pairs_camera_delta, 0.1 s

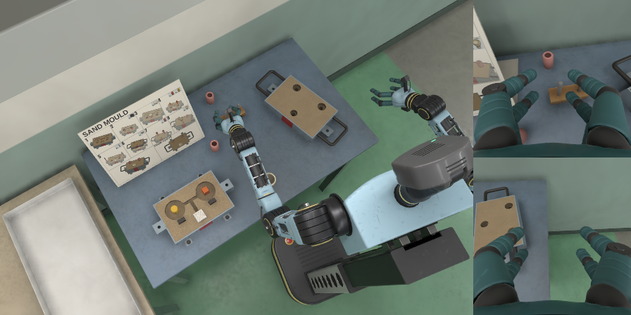R 568 -263 1420, -40 -43 81, 86 -47 18, 75, tips 19 -46 131, 19 46 131, -19 46 131, -19 -46 131. L -46 -175 1480, -32 -55 77, 92 -36 13, 42, tips 19 29 131, 19 -29 131, -19 -29 131, -19 29 131. Base. Camera 2324, 0 -35 -94

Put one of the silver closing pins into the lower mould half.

R: position x=+0 y=+0 z=+0 rotation rx=+0.0 ry=-0.1 rz=+0.0 grip=+1 thumb thumb_x=+0 thumb_y=-1 thumb_z=+0 index index_x=+0 index_y=+0 index_z=+0 middle middle_x=+0 middle_y=+0 middle_z=-1 ring ring_x=+0 ring_y=+0 ring_z=+0 | L: position x=+7 y=-28 z=+22 rotation rx=+0.8 ry=+0.1 rz=+1.1 grip=+1 thumb thumb_x=+0 thumb_y=+0 thumb_z=+0 index index_x=+0 index_y=+0 index_z=+0 middle middle_x=+0 middle_y=+0 middle_z=+0 ring ring_x=+0 ring_y=+0 ring_z=+0 | base forward=+0 left=+0 turn_left=+0.0
